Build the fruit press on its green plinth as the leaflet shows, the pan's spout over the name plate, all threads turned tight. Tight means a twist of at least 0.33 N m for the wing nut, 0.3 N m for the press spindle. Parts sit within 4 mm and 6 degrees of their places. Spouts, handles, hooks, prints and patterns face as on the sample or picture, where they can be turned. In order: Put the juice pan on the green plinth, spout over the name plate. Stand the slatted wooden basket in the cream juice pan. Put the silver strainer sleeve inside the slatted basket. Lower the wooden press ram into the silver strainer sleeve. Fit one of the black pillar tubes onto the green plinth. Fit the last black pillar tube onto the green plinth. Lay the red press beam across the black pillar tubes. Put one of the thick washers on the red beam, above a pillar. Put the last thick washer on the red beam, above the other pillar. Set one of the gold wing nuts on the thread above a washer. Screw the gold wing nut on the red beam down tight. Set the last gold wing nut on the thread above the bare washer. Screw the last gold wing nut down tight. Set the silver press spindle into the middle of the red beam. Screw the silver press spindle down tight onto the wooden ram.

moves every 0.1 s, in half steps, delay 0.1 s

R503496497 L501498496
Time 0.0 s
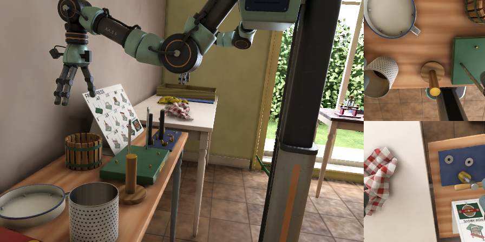C514 R508543646500600500474500403126t500425646i512574647m488574647e577479605 L425540448500600500526500597126t500575645i512426647m488426647e498504429

B501499496
B502496486
B504492473
L503498503 B506488459
B509484447
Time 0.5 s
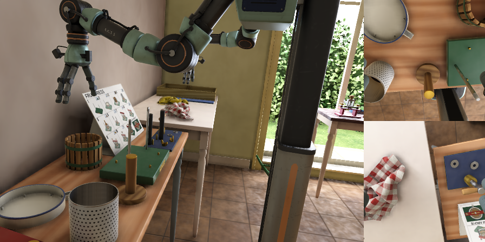C514 R517543650500600500469500405126t500425646i512574647m488574647e582478607 L422540458500600500531500595126t500575645i512426647m488426647e496504434

R502502505 B510481438
B510479432
B510478428
B511477425
B511478426
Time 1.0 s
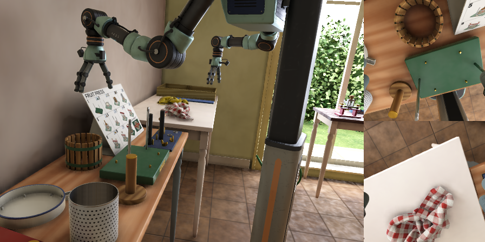C514 R560543672500600499446500416126t500425646i512574647m488574647e610479613 L421540509500600500554500584126t500575645i512426647m488426647e487504464

B510479429
B509481436
B509484444
B507487456
B505491468
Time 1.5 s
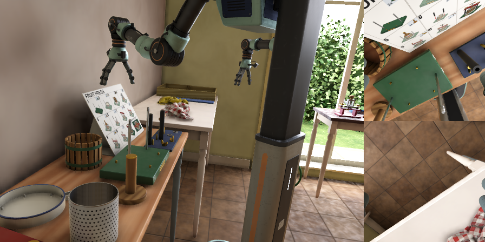C514 R606544681500600499428499431126t500425646i512574647m488574647e642478611 L432540555500600499572501569126t500575645i512426647m488426647e485504498

B502495482
hold
hold
hold
hold
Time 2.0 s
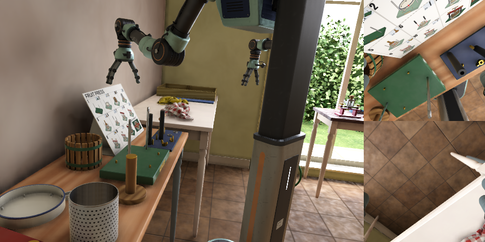C514 R614543680500600500425500434126t500425646i512574647m488574647e650478609 L435540563500600500575500566126t500575645i512426647m488426647e486504506

hold
hold
hold
hold
hold
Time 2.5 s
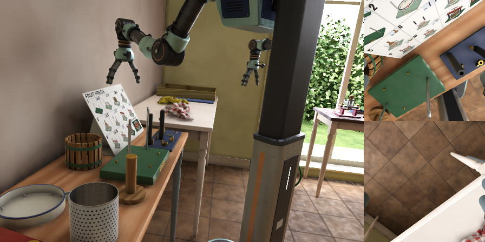C514 R615543681500600499425500434126t500425646i512574647m488574647e649479609 L436540563500600500575500566126t500575645i512426647m488426647e486504506

hold
L487502487500508500500t500492500i500508500m500508500
L477504475501518498500t500488500i500512500m500512500
L469508455503528497500t500489500i500512500m500512500
L466512433503540497500t500491500i500511500m500511500
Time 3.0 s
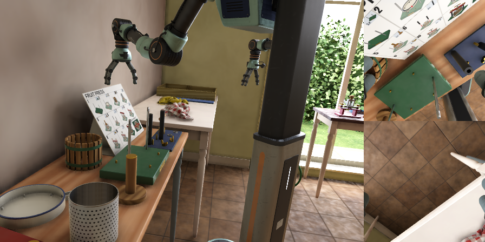C514 R615543681500600500425500434126t500425646i512574647m488574647e649479609 L432541560501600500581499559113t500566646i512435647m488435647e484504504

L469516413504552495500t500493500i500511500m500511500
L475516407504560495500t500494500i500511500m500511500
L479516406502564494500t500494500i500511500m500511500
L485514410500566494500t500494500i500511500m500511500
L489514416501564492500t500493500i500511500m500511500
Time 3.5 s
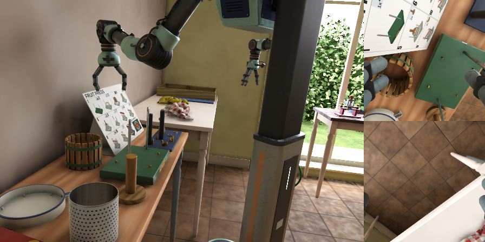C514 R614543680500600500425500434126t500425646i512574647m488574647e649478609 L425545537506600501599494511088t500556646i512451647m488451647e476505482

L489514420501564492500t500492500i500511500m500511500
L492516425498562493500t500491500i500512500m500512500
L493522430498558495500t500491500i500512500m500512500
L493532428498560495500t500491500i500512500m500512500
L496538427498564495500t500491500i500513500m500513500
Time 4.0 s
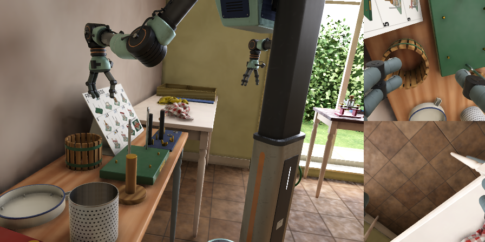C514 R614543680500600500425500434126t500425646i512574647m488574647e649479609 L422550517511599495588488455059t500544646i512468647m488468647e472501464

L498540427496566494500t500489500i500511500m500511500
L496540427495566496500t500488500i500506500m500506500
L495540428495564496500t500487500i500504500m500504500
L498542425494566498500
L500542428494566498500t500492498i500508498m500508498
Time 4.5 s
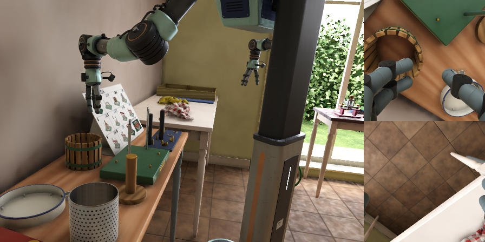C514 R614543680500600500425500434126t500425646i512574647m488574647e649479609 L421562497509598484547482413031t500528646i512479647m488479647e473499452

L500540426494568498500t500496500i500500499m500500499
L500540426494566500500t500497500i500499500m500499500
L500542426494566500500
L501542424494566500500
L500542422493564502500
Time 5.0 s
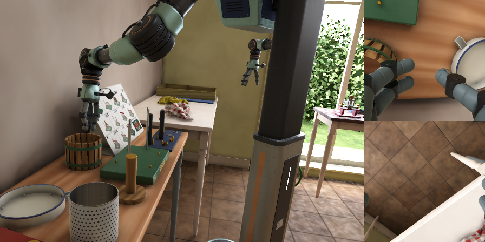C514 R614543680500600500425500434126t500425646i512574647m488574647e649479609 L421573478497597476487476404024t500522646i512480647m488480647e478495440

L502544420492566504500
L501546418494566504500
L502546416496564505500
L502548410496566505500
L503552406496566505500
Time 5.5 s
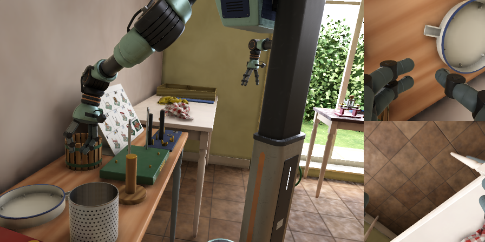C514 R614543680500600500425500434126t500425646i512574647m488574647e649479609 L420586456480595478436470429024t500522646i512480647m488480647e483488426

L502554403496562505500
L503550410498554506500
L503544423498544506500
L502534439499534504500
L500522456499522504500
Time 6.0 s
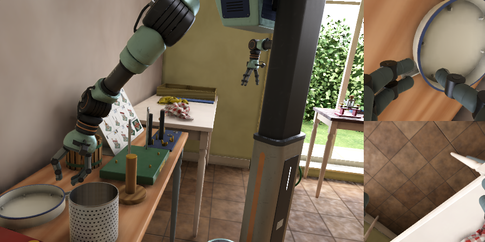C514 R614543680500600500425500434126t500425646i512574647m488574647e649479609 L420599433467594488411465469024t500522646i512480647m488480647e489485420

L500510477499510502500
hold
hold
L502500501500500500500
hold
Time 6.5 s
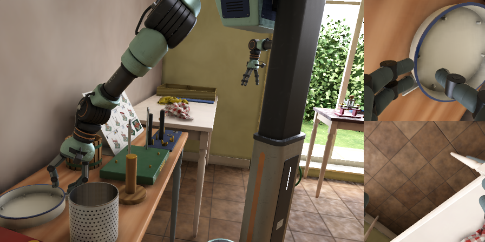C514 R614543680500600500425500434126t500425646i512574647m488574647e649479609 L420601429466593491410464476024t500522646i512480647m488480647e490486420

hold
L501516498t500499500i500501500m500501500
L500532500500502500500t500494498i500504499m500504499
L499542502t500497500i500502500m500502500
L500542500t500493498i500505499m500505499
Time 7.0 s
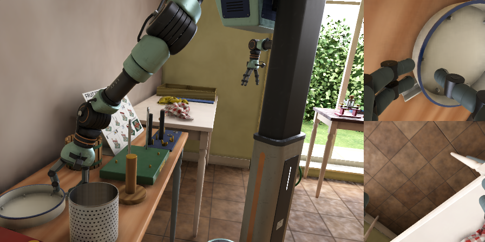C514 R614543680500600500425500434126t500425646i512574647m488574647e649479609 L420606429466594491409465477020t500519645i512482646m488482646e490490423

L502536501t500501500i500499500m500499500
L502526501t500501500i500499500m500499500
L501512498t500503501
hold
hold
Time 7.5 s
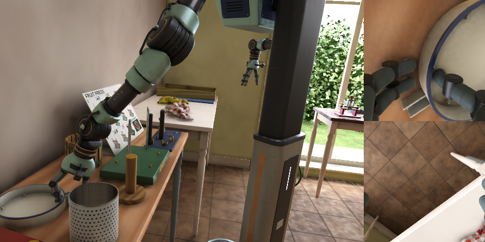C514 R614543680500600500425500434126t500425646i512574647m488574647e649479609 L420613429466594491409465477019t500518645i512482646m488482646e490497432

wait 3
L501498498
hold
hold
L500498500t500496500i500503500m500503500
Lt500495500i500504500m500504500
L500500500i500504500m500504500
L500500500t500495500i500504500m500504500
Lt500495500i500504500m500504500
